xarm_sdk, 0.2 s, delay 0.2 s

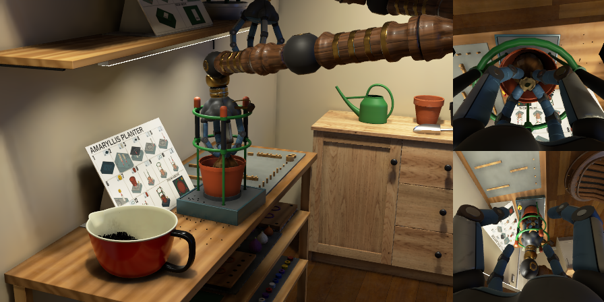R 815 -323 496, 5 25 -97, -57 80 18, 109, tips 0 -65 179, 64 0 179, 0 64 179, -64 0 179. L 830 -78 206, -10 2 -99, -64 77 8, 34, tips 0 25 178, 27 1 179, 0 -28 178, -24 1 178. Base. Camera 117 1671 775, 36 -89 -29, -93 -37 0
right.set_servo_cartesian([815.4, -323.3, 496.1, 169.4, 10.6, -146.8])
right.set_gripper_position(475)
right.move_thumb(0.0, -64.6, 179.0)
right.move_index(64.4, 0.0, 178.6)
right.move_middle(-0.4, 64.2, 178.9)
right.move_ring(-64.1, 0.0, 178.8)
left.set_servo_cartesian([829.6, -78.2, 206.3, 175.4, -4.0, -140.0])
left.set_gripper_position(147)
left.move_thumb(0.0, 25.0, 178.2)
left.move_index(27.5, 1.0, 179.3)
left.move_middle(0.2, -28.4, 177.9)
left.move_ring(-24.5, 0.7, 178.2)
base.move(0.0, 0.0, 0.0)

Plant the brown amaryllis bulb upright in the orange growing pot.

right.set_servo_cartesian([815.4, -324.1, 495.9, 169.5, 10.6, -146.8])
right.set_gripper_position(476)
right.move_thumb(0.0, -64.1, 179.0)
right.move_index(64.0, 0.0, 178.6)
right.move_middle(-0.4, 63.8, 178.9)
right.move_ring(-63.7, 0.0, 178.8)
left.set_servo_cartesian([830.2, -79.1, 204.9, 175.5, -3.9, -139.9])
left.set_gripper_position(83)
left.move_thumb(1.0, 8.9, 169.3)
left.move_index(-1.5, 1.8, 162.3)
left.move_middle(1.1, -3.4, 164.2)
left.move_ring(-2.5, 1.7, 166.2)
